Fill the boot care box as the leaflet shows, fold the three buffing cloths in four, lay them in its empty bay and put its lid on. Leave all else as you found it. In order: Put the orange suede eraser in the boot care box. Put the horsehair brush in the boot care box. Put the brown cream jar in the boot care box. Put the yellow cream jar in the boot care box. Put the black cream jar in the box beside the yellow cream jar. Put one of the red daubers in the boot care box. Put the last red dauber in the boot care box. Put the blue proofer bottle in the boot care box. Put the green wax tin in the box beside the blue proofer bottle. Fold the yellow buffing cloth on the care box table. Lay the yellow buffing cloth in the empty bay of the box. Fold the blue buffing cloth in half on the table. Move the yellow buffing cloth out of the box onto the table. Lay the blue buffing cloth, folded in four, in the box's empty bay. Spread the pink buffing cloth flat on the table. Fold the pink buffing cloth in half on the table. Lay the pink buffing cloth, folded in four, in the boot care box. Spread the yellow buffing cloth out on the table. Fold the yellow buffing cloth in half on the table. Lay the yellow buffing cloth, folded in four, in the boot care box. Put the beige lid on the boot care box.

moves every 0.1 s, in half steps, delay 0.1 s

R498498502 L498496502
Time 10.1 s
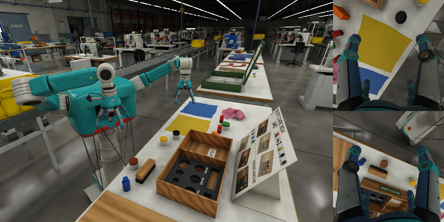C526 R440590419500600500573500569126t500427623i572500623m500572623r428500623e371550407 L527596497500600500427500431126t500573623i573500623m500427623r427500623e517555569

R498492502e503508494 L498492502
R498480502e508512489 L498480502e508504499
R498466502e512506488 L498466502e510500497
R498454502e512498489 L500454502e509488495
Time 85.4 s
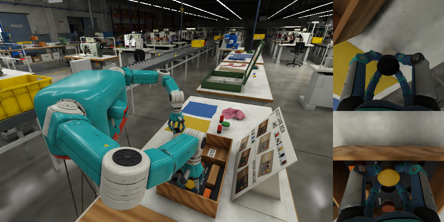C526 R521637372500600500469500595039t500475623i525500623m500527623r474500623e476566318 L514634474500600500455500411039t500526623i526500623m500473622r474500623e494572544

R498504500i485503494m499482492r517503493 L500430500
R498504500i485503494m499482492r517503493 L498428502
R498504502i485503494m499482493r517503493 L498430500
R498504502i485503494m499483493r517503493 L498436500
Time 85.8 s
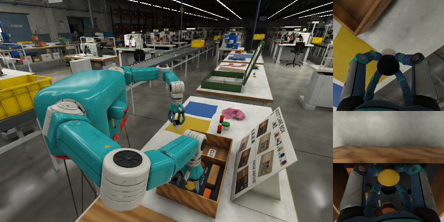C526 R521638372500600500468500595038t500475623i525500623m500527623r474500623e477566318 L514620474500600500455500411039t500526623i526500623m500473622r474500623e494564544

R498504500i485503494m499483493r517503493 L498444500
Ri485503494m499483493r517503493 L498458500
Ri485503494m499483493r517503493 L498472500
Ri485503494m499483493r517503493 L498486502
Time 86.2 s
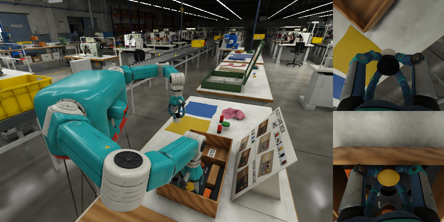C526 R521639372500600500468500595038t500475623i525500623m500527623r474500623e477567318 L514611474500600500455500411039t500526623i526500623m500473622r474500623e494560544

Ri485503494m499483493r517503493
Ri485503494m499482493r517503493 L498496500
Ri485503494m499482493r517503493
Rt500509497i488502496m499487495r513502495
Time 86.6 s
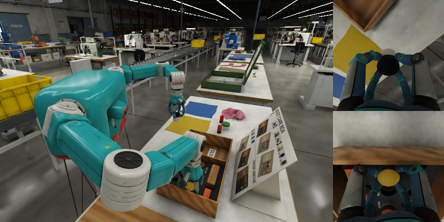C526 R521639372500600500468500595038t500475623i525500623m500527623r474500623e477567318 L514610474500600500455500411039t500526623i526500623m500473622r474500623e494559544

R498498500t500503499i496501499m500495499r505501499
Rt500499500i501500500m500501500r499500500
Rt500498500i502500500m500502500r498500500
R498498502t500497500i503500500m500503500r497500500
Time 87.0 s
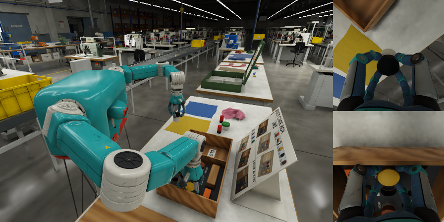C526 R521640372500600500468500595042t500473623i527500623m500529623r472500623e477567318 L514610474500600500455500411039t500526623i526500623m500473622r474500623e494559544

Rt500497500i503500500m500503500r497500500
Rm500502500
Rt500498500m500500499r499500500
Rm500499500
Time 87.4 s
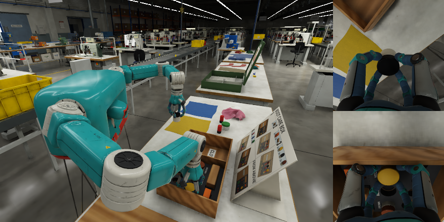C526 R521640372500600500468500595047t500470623i530500623m500531623r469500623e477567318 L514610474500600500455500411039t500526623i526500623m500473622r474500623e494559544

R498496500
R498490500
R498480500
R500474500e498484498
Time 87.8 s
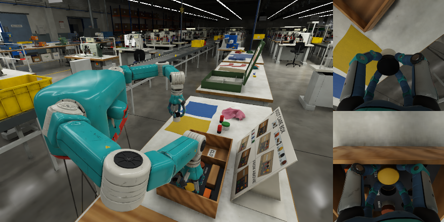C526 R521638372500600500469500595047t500470623i530500623m500530623r469500623e477566318 L514610474500600500455500411039t500526623i526500623m500473622r474500623e494559544

R500472500i501500500e498482498
R498470500e497482495
R496470499m500501500e497484495
R498458500
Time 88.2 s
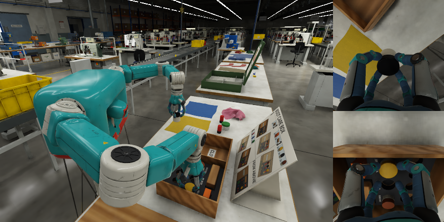C526 R521633372500600500468500595047t500470623i531500623m500530623r469500623e476563317 L514610474500600500455500411039t500526623i526500623m500473622r474500623e494559544

R498446500
R492434501
R481428503
R463428507
